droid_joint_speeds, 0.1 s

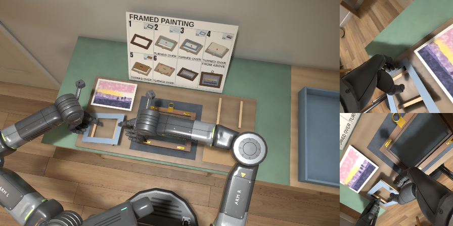R joints 113 10 -96 98 -80 61 -6, 438 156 89, 0 87 -50, 9 -50 -86, 28, tips 15 24 125, 21 68 125, 4 67 125, -12 68 122, -28 74 110. L joints 116 66 -102 115 91 -97 139, 436 304 47, 1 -47 -88, 1 -88 47, 55, tips 15 -11 124, 21 -81 125, 4 -82 125, -13 -82 121, -27 -84 109. Torso joints 178. Base. Camera 199 -82 1012, 33 8 -94, 18 -98 -2

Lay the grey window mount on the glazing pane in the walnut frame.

[-0.06, -0.18, -0.03, -0.15, -0.06, -0.04, 0.03, 0.79, 0.000, 0.015, 0.000, 0.000, -0.011, 0.000, 0.000, -0.015, 0.000, 0.000, -0.015, 0.000, 0.000, -0.013, 0.000, 0.00, -0.01, 0.00, -0.01, 0.00, 0.00, 0.00, 0.42, 0.000, 0.000, 0.000, 0.000, 0.000, 0.000, 0.000, 0.000, 0.000, 0.000, 0.000, 0.000, 0.000, 0.000, 0.000, 0.000, 0.000, 0.000, 0.00]
